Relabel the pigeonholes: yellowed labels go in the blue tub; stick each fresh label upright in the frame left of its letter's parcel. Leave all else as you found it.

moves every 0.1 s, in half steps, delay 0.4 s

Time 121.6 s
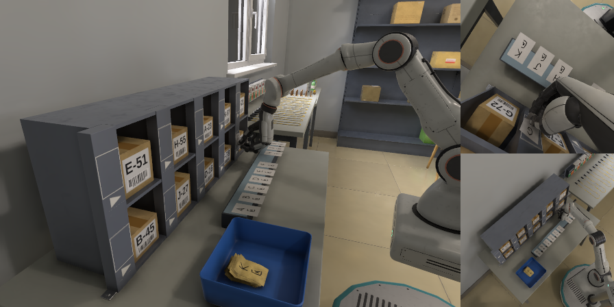C521 R518599543424557531553582479000t521557676i534578678m509579678r486557591l470556583e620499461

R500492496517500494500
R500492496515500495500
R500494496513500494500
R501496497509500496500
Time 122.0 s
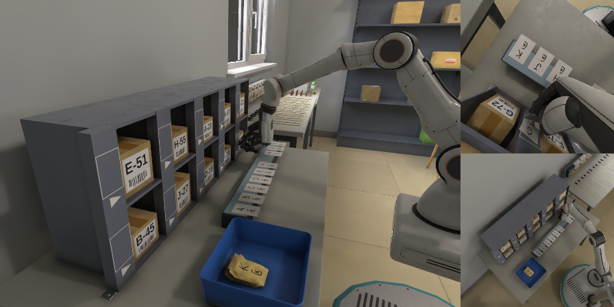C521 R518599543426557535556582485000t522558676i534578678m509578678r486557591l470556583e619498458

R499496498m500499500
hold
hold
hold
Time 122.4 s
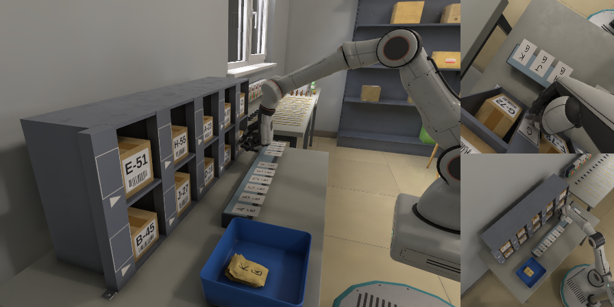C521 R518597543428556540559580494000t522558676i534578678m509578678r486557591l470556583e619497455

R500498500504500498500
R498496501508500498500
R496496502506500499500
R496496502t500501500
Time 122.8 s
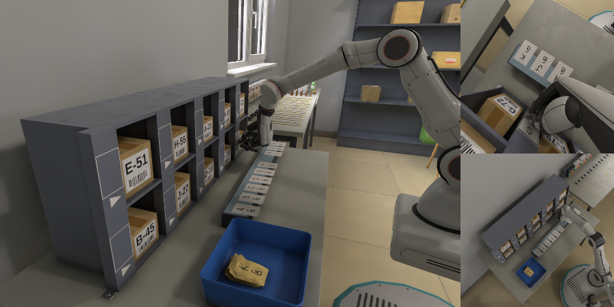C521 R518597543428556541559580495000t522557677i534578678m509578678r486557591l470556583e619497455

R495498503i500499500
R493498503
R502498499
hold
